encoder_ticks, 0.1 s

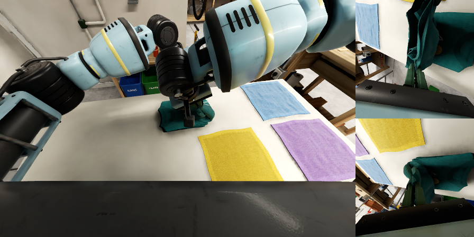R joints 142 10 -112 110 -92 90 83, 471 -70 987, 39 -37 -85, -13 89 -45, 6. L joints 111 12 -76 74 85 -74 -109, 604 -44 986, 17 -42 -89, -14 89 -44, 4. Torso joints 409. Base. Head 0 55. Camera 185 0 1304, 57 0 -82, 0 -100 0
3666,2157,774,3296,997,3077,2989,6,3315,2184,1179,2890,3013,1207,806,4,409,0,0,2048,2048,2673

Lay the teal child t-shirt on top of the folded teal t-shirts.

3646,2108,765,3267,991,3083,2994,7,3296,2235,1169,2944,3011,1246,819,0,410,0,0,2048,2048,2673
